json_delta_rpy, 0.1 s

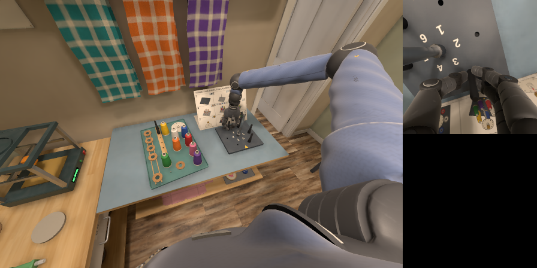R 765 -461 53, -1 0 -100, 44 90 0, 5, tips 0 -15 175, 15 12 177, -15 14 177. Base. Camera 133 -33 764, 65 -21 -73, -31 -95 0

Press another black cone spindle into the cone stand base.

{"arm": {"position": {"x": -0.5, "y": -0.2, "z": -3.0}, "grip": 0.00}}
